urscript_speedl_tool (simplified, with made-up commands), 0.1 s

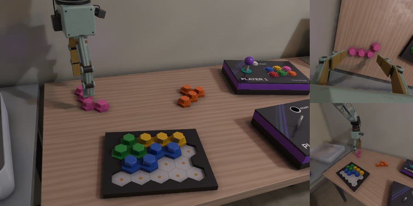R -203 418 713, 1 100 -1, 44 -1 -90, 131. Base. Camera 491, 3 57 82, 100 -6 0

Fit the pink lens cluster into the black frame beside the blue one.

speedl(in_tool([0.000, 0.000, 0.000, 0.00, 0.00, 0.00]), a=5)
rq_move(66)
set_base([0.000, 0.000, 0.00])
